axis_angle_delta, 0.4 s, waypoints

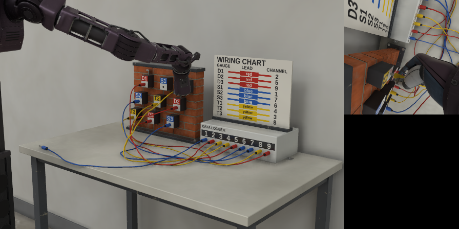R 557 -474 225, 74 57 -36, -14 -40 -90, 3, tips 12 29 104, 13 51 105, 6 38 53, -9 37 47, -19 35 42. Base. Camera -1294 -1157 561, 91 35 -22, 36 -93 0

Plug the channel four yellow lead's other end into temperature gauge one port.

position: -0.1 0.0 -0.1; rotation: -0.23 -0.93 -0.29 0.1; gripper: 0.9; thumb: 0.0 -0.4 0.0; index: 0.0 0.4 0.0; middle: 0.0 0.0 0.0; ring: 0.0 0.0 0.0; little: 0.0 0.0 0.1
base: 0.0 0.0 0.0
